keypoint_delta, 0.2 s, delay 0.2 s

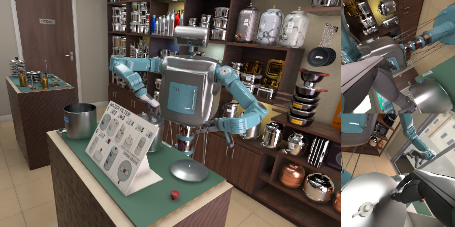R -70 434 1116, -1 100 0, 95 0 -32, 3, tips 18 42 125, 16 74 125, 7 45 63. L 185 437 1036, -87 38 31, -35 -3 -94, 71, tips 16 12 123, 15 -105 124, 6 -44 74. Base. Camera 632, 2 34 94, 100 -7 0

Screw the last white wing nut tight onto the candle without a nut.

R503498498499499500508499499t500499500i500501500m500499501 L501501499498499496502499504t499500500i500499500m500500500 B500500500
